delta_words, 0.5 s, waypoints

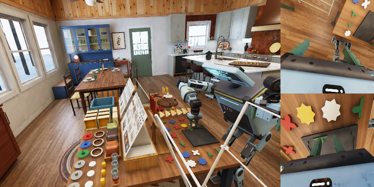R 412 713 1064, 0 100 1, 99 0 16, 38. L 622 441 657, 0 100 0, -31 0 95, 110. Base. Camera 763, -2 35 94, 100 6 0

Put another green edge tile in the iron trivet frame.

R right 89 up 8 away 80 cw 3 L right 0
